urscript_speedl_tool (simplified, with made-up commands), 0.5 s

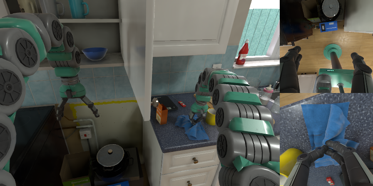R 341 570 723, 0 99 12, -100 0 2, 0, tips 0 -3 143, 12 7 146, -12 0 143. L -255 360 501, 0 100 0, 100 0 7, 126, tips 0 75 145, 12 -74 147, -12 -74 147. Camera 1521, 0 46 89, 100 0 0

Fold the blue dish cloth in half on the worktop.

right: speedl(in_tool([0.005, -0.032, 0.028, 0.00, -0.02, 0.00]), a=5)
right: rq_move(254)
right: set_thumb([0.000, -0.016, 0.009])
right: set_index([0.000, 0.013, 0.008])
right: set_middle([0.000, 0.010, 0.007])
left: speedl(in_tool([0.000, 0.000, 0.000, 0.00, 0.00, 0.00]), a=5)
left: rq_move(0)
left: set_thumb([0.000, 0.000, 0.000])
left: set_index([0.000, 0.000, 0.000])
left: set_middle([0.000, 0.000, 0.000])
